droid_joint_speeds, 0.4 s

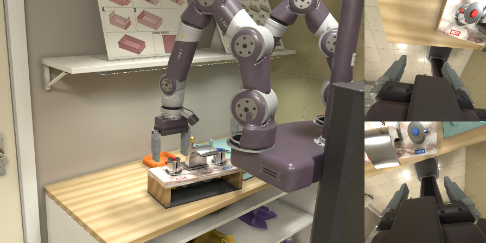R joints -37 13 17 127 0 23 37, 286 -18 250, 0 0 -100, 0 -100 0, 94. L joints 25 8 25 129 0 18 -25, 290 295 233, 0 0 -100, 0 -100 0, 94. Torso joints 859. Base. Camera -652 937 686, 78 -56 -29, -58 -82 4

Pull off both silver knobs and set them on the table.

[0.03, 0.06, 0.00, -0.07, 0.00, 0.01, -0.27, 0.00, -0.10, 0.05, 0.00, -0.06, 0.00, 0.01, -0.16, 0.00, 0.000, 0.000, 0.000, 0.000]
